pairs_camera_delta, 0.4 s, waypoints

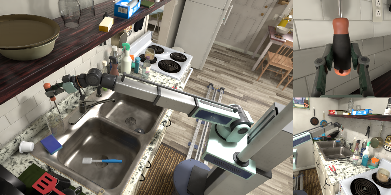R -468 -31 863, -95 29 8, 14 65 -75, 32. Camera 1864, 14 -72 -68

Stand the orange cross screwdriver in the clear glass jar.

position x=-34 y=+3 z=-8 rotation rx=-1.0 ry=-2.6 rz=-1.0 grip=-32
